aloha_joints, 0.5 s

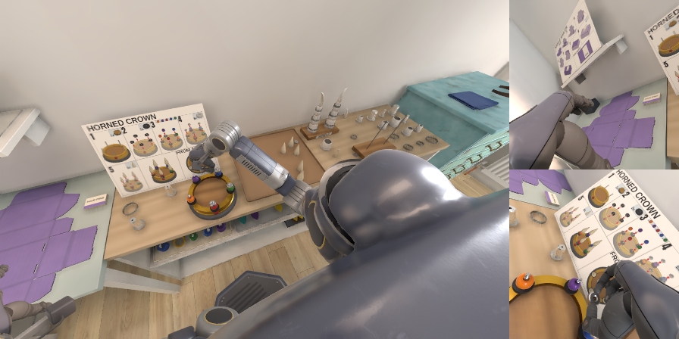R joints 35 38 -50 101 31 -83 3, 529 -133 126, 3 1 -100, 91 41 3, 8, tips 18 31 107, 18 62 108, 6 45 64, -10 42 57, -22 41 52. L joints -81 29 126 141 22 -66 -44, 400 329 202, 54 17 -83, -79 -24 -57, 96, tips 15 12 123, 21 -106 124, 4 -106 125, -13 -107 122, -28 -104 102. Torso joints 560. Base. Head -37 52. Camera 93 -46 635, 50 -37 -78, -60 -80 0
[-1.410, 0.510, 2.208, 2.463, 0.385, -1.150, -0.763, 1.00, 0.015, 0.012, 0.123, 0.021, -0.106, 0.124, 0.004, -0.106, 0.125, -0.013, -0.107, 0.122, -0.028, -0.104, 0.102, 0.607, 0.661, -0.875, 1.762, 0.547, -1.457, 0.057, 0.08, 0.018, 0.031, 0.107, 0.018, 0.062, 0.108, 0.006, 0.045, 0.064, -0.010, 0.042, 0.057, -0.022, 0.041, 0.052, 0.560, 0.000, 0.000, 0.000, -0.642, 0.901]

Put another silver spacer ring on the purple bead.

[-1.409, 0.509, 2.209, 2.464, 0.387, -1.152, -0.763, 1.00, 0.015, 0.012, 0.123, 0.021, -0.106, 0.124, 0.004, -0.106, 0.125, -0.013, -0.107, 0.122, -0.028, -0.104, 0.102, 0.479, 0.704, -0.874, 1.646, 0.519, -1.378, 0.114, 0.00, 0.017, 0.032, 0.105, 0.019, 0.057, 0.106, 0.006, 0.045, 0.064, -0.010, 0.042, 0.057, -0.021, 0.040, 0.052, 0.560, 0.000, 0.000, 0.000, -0.641, 0.901]
